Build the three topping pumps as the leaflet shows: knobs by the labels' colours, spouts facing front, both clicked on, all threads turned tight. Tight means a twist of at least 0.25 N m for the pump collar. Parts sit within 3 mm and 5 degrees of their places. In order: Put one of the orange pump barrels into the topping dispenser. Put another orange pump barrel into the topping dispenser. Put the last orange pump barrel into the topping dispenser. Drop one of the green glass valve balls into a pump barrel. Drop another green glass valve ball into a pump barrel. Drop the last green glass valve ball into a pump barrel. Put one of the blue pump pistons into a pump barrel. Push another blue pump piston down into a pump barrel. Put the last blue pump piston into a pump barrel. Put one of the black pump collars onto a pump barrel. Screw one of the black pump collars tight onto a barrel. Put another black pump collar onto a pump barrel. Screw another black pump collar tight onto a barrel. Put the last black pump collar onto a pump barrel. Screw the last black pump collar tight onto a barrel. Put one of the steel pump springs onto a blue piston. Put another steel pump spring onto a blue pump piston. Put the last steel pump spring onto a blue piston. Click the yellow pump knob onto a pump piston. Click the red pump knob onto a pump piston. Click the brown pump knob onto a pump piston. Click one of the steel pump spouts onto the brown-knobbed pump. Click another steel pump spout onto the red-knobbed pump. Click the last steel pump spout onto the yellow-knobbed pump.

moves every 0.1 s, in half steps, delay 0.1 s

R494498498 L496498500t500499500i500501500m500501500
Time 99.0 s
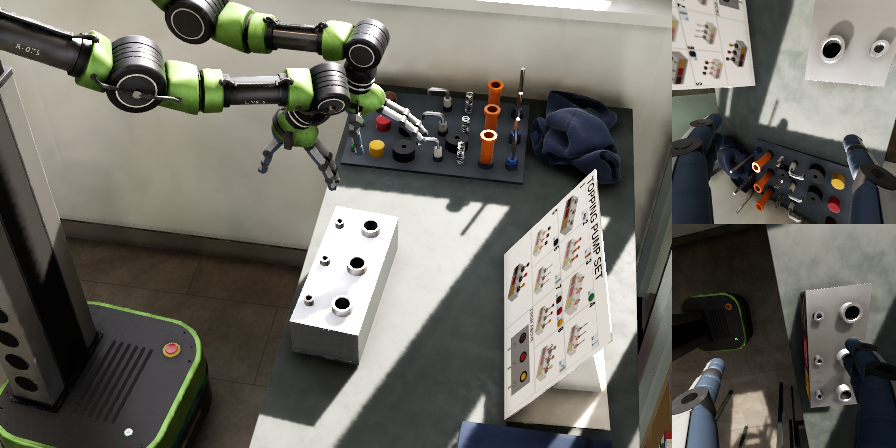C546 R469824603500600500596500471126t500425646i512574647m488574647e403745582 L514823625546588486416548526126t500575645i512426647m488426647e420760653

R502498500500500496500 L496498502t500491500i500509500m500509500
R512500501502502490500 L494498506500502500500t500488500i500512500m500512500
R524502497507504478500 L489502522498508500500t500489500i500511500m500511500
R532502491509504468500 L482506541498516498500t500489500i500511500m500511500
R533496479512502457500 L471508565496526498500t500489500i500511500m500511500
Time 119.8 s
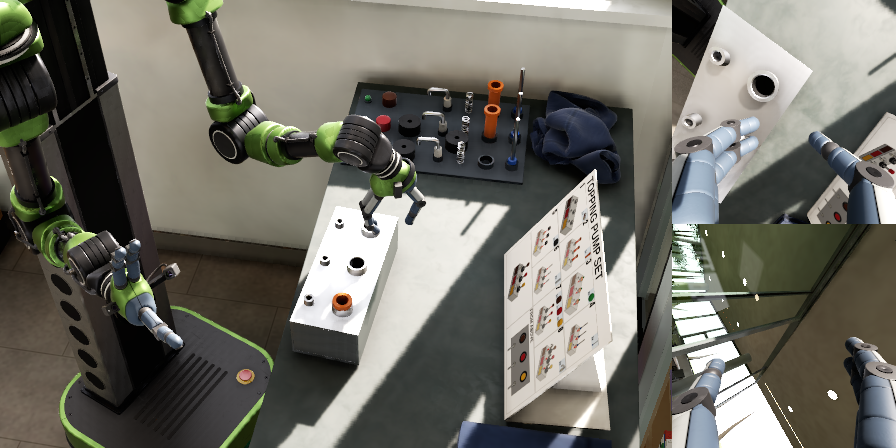C546 R423759470543431443459428556126t500425646i512574647m488574647e347825574 L516844591499600499597501523054t500536646i512465646m488465646e437824636

L575494632501462498500
L574496630502464500500
L574498630502464500500
L575500632502464500500
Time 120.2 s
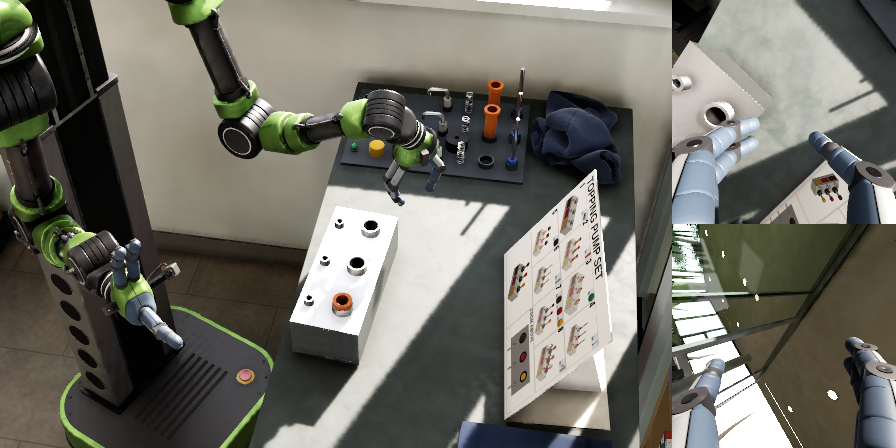C546 R423759470543431443459428556126t500425646i512574647m488574647e347825574 L529843612500600499591501542054t500536646i512465646m488465646e442824639

L575502632502466500500
L573504633502466500500
L572504631501468498500
L572508631501468498500
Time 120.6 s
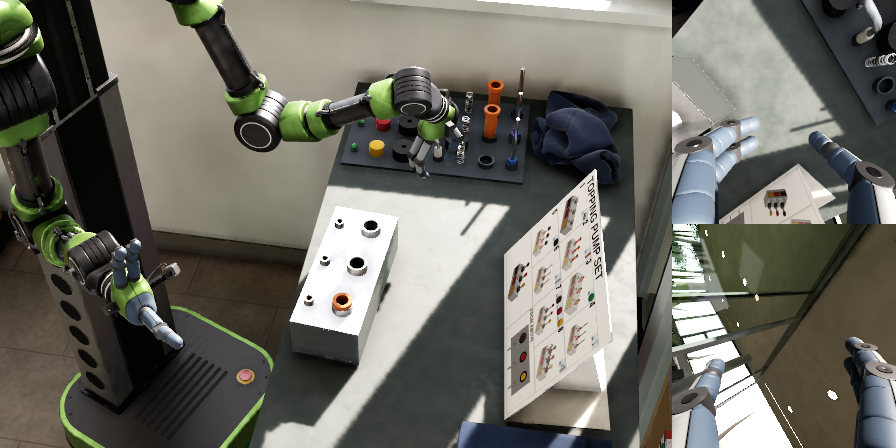C546 R423759470543431443459428556126t500425646i512574647m488574647e347825574 L541844633499600500581501559054t500536646i512465646m488465646e449822642

L572510631501470498500
L574512630502472500500
L574512630500472500500
L572512631500474500500
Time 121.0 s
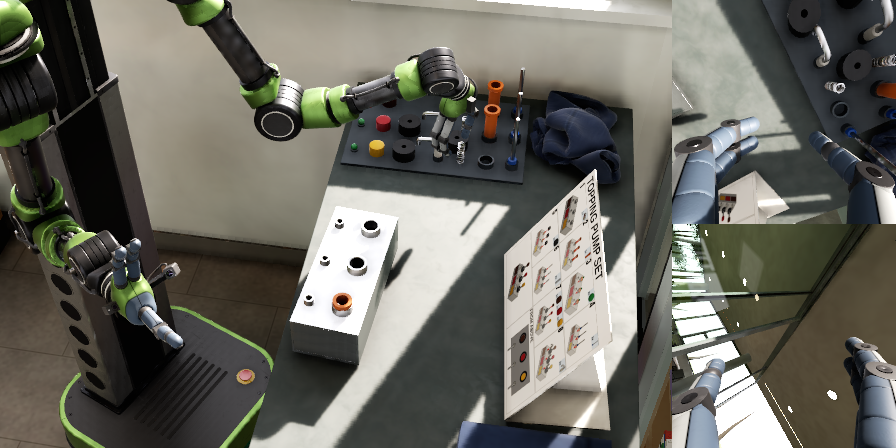C546 R423759470543431443459428556126t500425646i512574647m488574647e347825575 L553846653499600500570501571054t500536646i512465646m488465646e458818647

L572514631500474498500
L572514631501476498500
L572514631501478498500
L572514629501480498500
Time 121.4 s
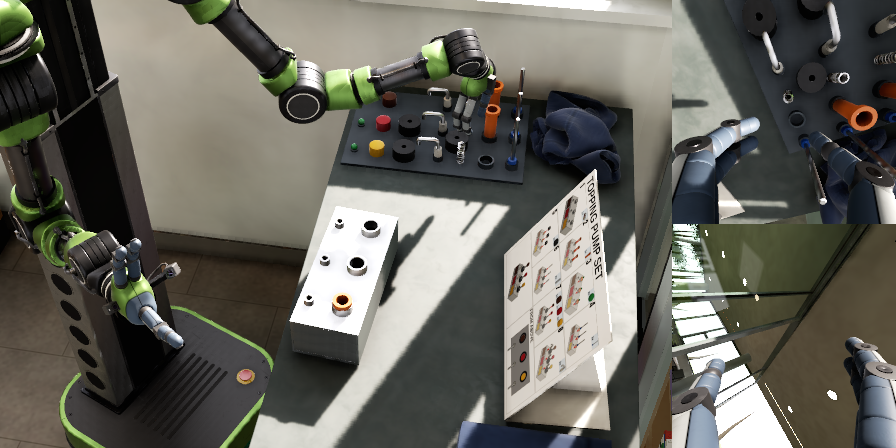C546 R423759470543431443459428556126t500425646i512574647m488574647e347825575 L566849674499600499559501581054t500536646i512465646m488465646e470812654

L569516625501480498500
L558522603502484500500
L541526579502488500500
L523520546
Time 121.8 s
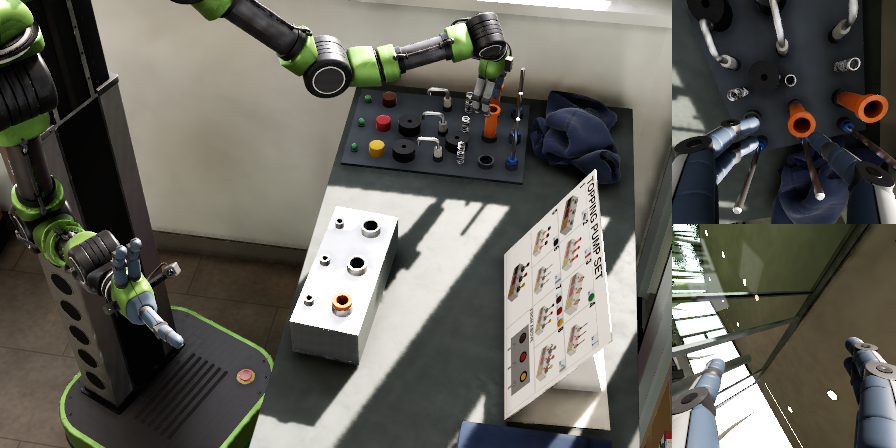C546 R424759471543431443459428556126t500425646i512574647m488574647e347825575 L577852693499600499551501586054t500536646i512465646m488465646e482802662

hold
hold
hold
L498498500
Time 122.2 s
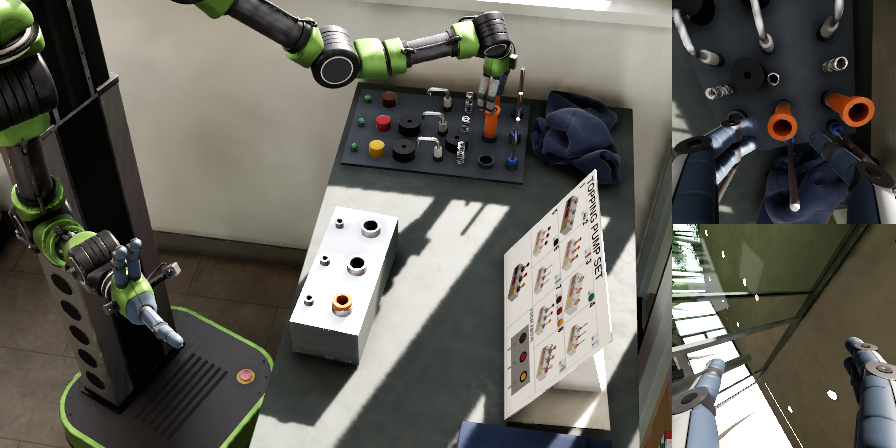C546 R423759470543431443459428556126t500425646i512574647m488574647e347825575 L579854697499600500549500587054t500536646i512465646m488465646e486798664

hold
hold
L498510499t500496500i500504500m500504500
L498522499t500495500i500505500m500505500
L498534499t500495500m500505500
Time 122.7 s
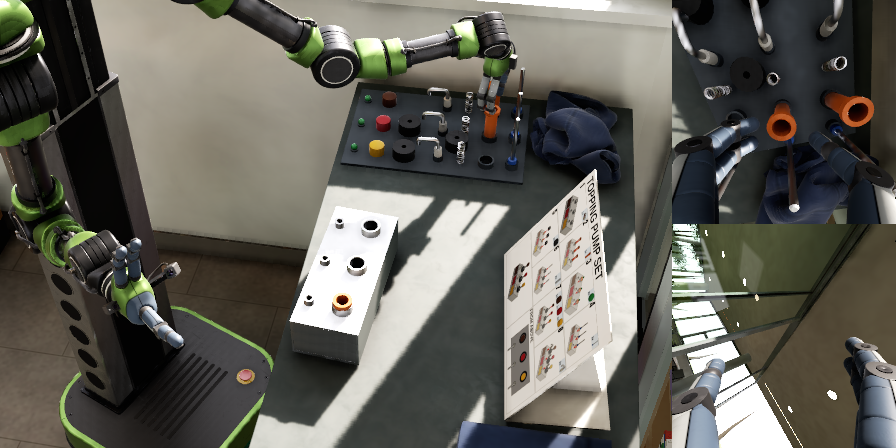C546 R424759471543431443459428556126t500425646i512574647m488574647e347825575 L579855697500600500549500587052t500535646i512466646m488465646e486798664

L498534499t500495500i500505500m500505500
L498524499t500495500i500505500m500505500
L498512499500500498500t500495500i500505500m500505500
Lt500495500i500504500m500505500
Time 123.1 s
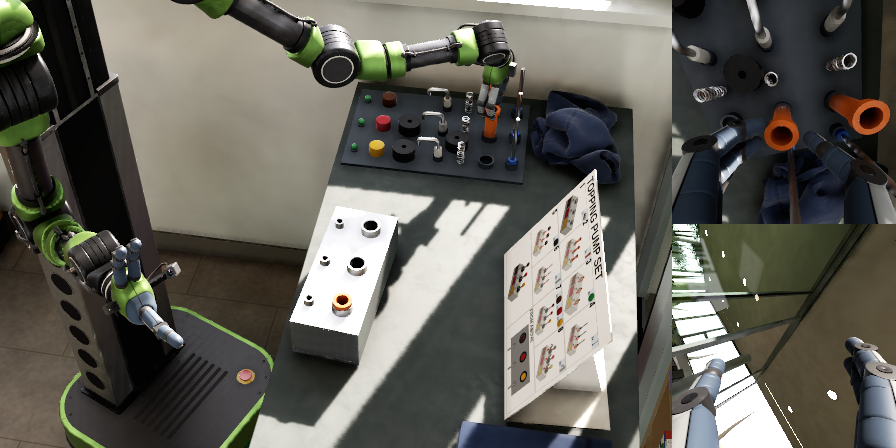C546 R423759470543431443459428556126t500425646i512574647m488574647e347825575 L579860697500600500549500587040t500529646i512472646m488471646e486798664

Lt500495500i500504500m500505500
Lt500495500i500504500m500505500
Lt500499500i500499500m500500501
Lt500493498i500504499m500504499
Lt500487495i500510497m500510497
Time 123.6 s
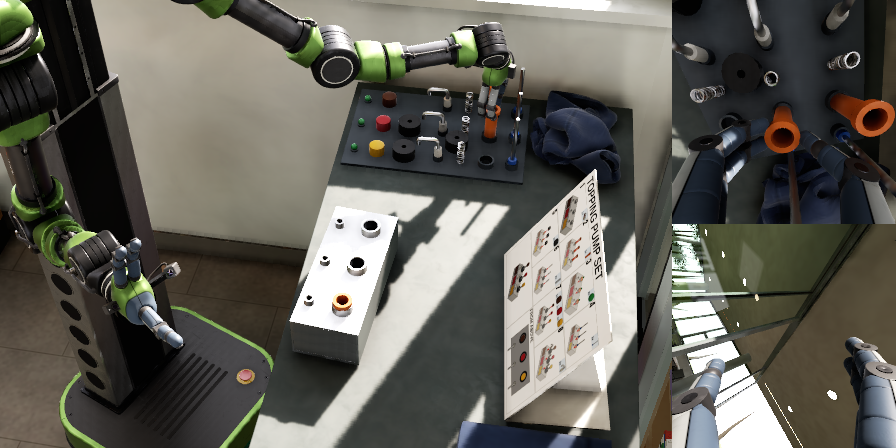C546 R423759470543431443459428556126t500425646i512574647m488574647e347825575 L579861697500600500549500587031t500524646i512475647m488476647e486798664

Lt500483493i500514496m500514495
hold
Li500515496m500515496
Lt500485495
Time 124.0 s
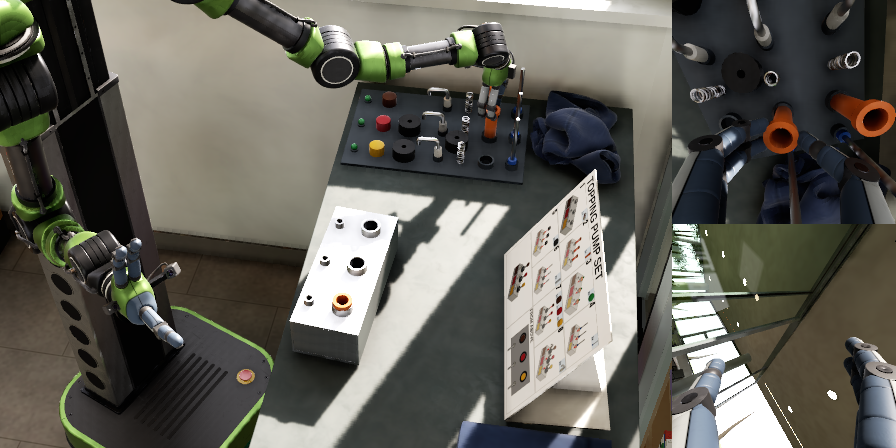C546 R423759470543431443459428556126t500425646i512574647m488574647e347825575 L579861697500600500549500587028t500521644i512476646m488476646e486798664

hold
L495496497
hold
hold
L498496499
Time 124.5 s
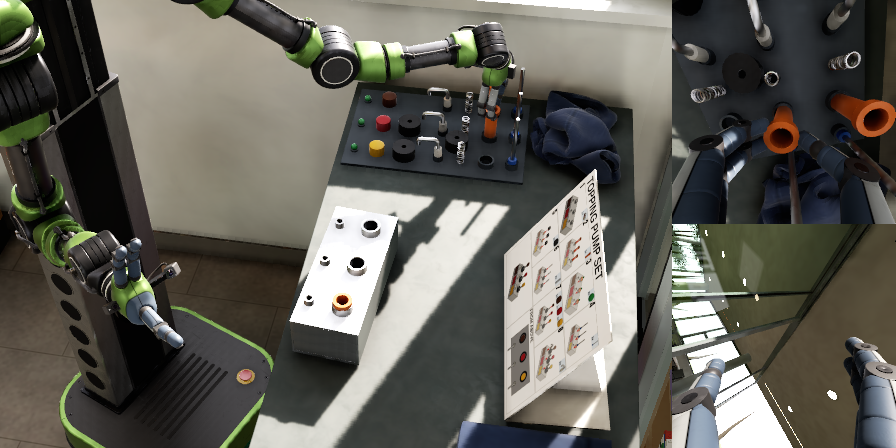C546 R423759470543431443459428556126t500425646i512574647m488574647e347825575 L579861697500600500549500587028t500522645i512476646m488477647e485798664

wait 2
L498472499
L493448496
L479426474500504500500
L460422446500508500500
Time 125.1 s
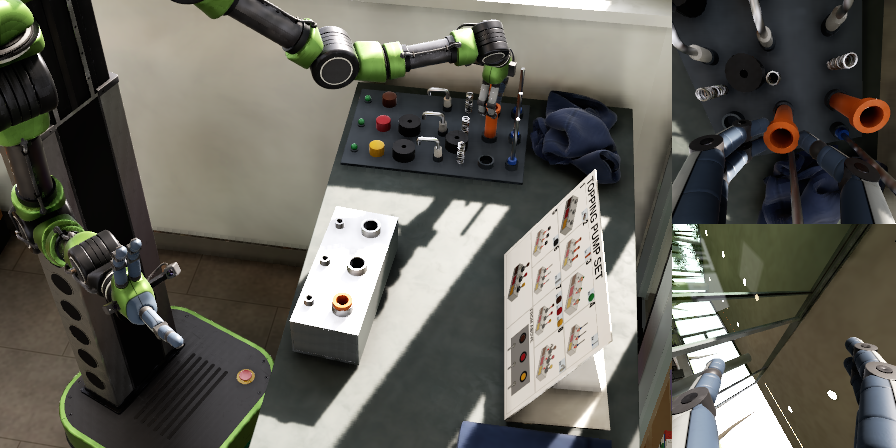C546 R424759471543431443459428556126t500425646i512574647m488574647e347825575 L579858696500600500549500587028t500522645i512476646m488477647e485799664

L443430417500512500500
L430442397500516500500
L424454387500518500500
L421460383500518502500
